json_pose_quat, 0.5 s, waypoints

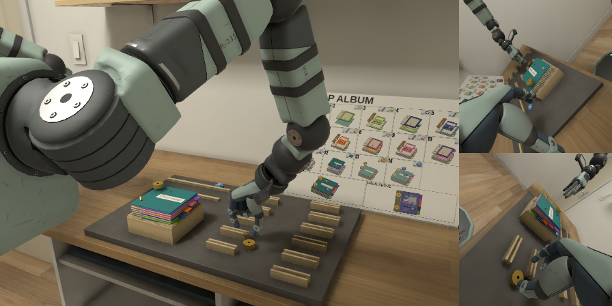R 417 -220 66, 0 1 -100, 26 97 1, 22, tips 13 15 104, 13 64 105, 6 36 62, -8 33 55. L 458 178 140, 0 -1 -100, 1 100 -1, 81, tips 13 11 103, 20 -89 104, 5 -89 105, -8 -34 55. Base. Camera -209 -526 470, 83 45 -33, 47 -88 -3
{"right": {"position": [0.417, -0.220, 0.066], "rotation": [0.003, -0.129, -0.992, -0.004], "gripper": 0.022, "thumb": [0.013, 0.015, 0.104], "index": [0.013, 0.064, 0.105], "middle": [0.006, 0.036, 0.062], "ring": [-0.008, 0.033, 0.055]}, "left": {"position": [0.458, 0.178, 0.140], "rotation": [0.002, 0.003, 1.000, -0.004], "gripper": 0.081, "thumb": [0.013, 0.011, 0.103], "index": [0.020, -0.089, 0.104], "middle": [0.005, -0.089, 0.105], "ring": [-0.008, -0.034, 0.055]}, "base": [0.000, 0.000, 0.000]}

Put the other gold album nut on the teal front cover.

{"right": {"position": [0.418, -0.226, 0.029], "rotation": [-0.003, -0.130, -0.992, -0.002], "gripper": 0.023, "middle": [0.006, 0.037, 0.061]}, "left": {"position": [0.457, 0.179, 0.140], "middle": [0.005, -0.090, 0.105], "ring": [-0.008, -0.033, 0.055]}}
